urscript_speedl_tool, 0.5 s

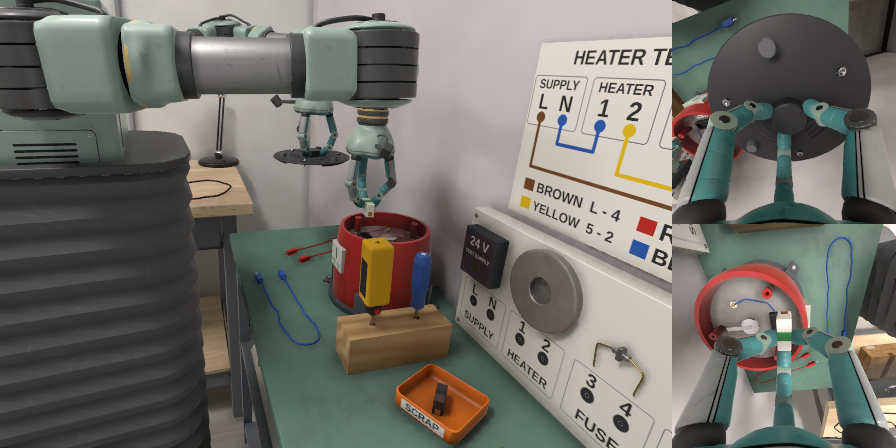R 72 244 795, -1 100 -1, -96 0 29, 14, tips 0 -15 146, 14 8 146, -11 6 146. L -50 194 1026, 0 100 0, -55 0 83, 36, tips 0 32 146, 19 -11 146, -21 -12 145. Base. Camera 481, 2 35 94, 100 -5 0

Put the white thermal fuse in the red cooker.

speedl(in_tool([-0.036, 0.003, 0.068, 0.00, 0.00, -0.12]), a=5) # right
rq_move(255) # right
set_thumb([0.002, -0.001, 0.002]) # right
set_index([0.004, 0.002, 0.003]) # right
set_middle([-0.006, 0.001, 0.003]) # right
speedl(in_tool([0.000, 0.000, 0.000, 0.00, 0.00, 0.00]), a=5) # left
rq_move(216) # left
set_thumb([0.002, 0.000, -0.002]) # left
set_index([0.000, 0.000, 0.000]) # left
set_middle([0.000, -0.002, 0.002]) # left
set_base([0.000, 0.000, 0.000])
